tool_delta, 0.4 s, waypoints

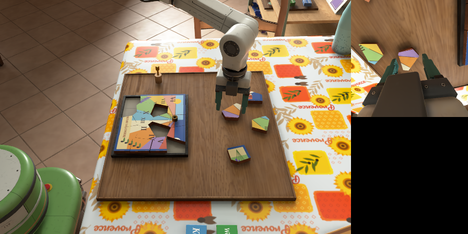R 139 716 819, 0 100 0, -97 0 24, 67. Base. Camera 759, -3 68 74, 100 4 0

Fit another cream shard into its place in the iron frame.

R498500511 B500500500
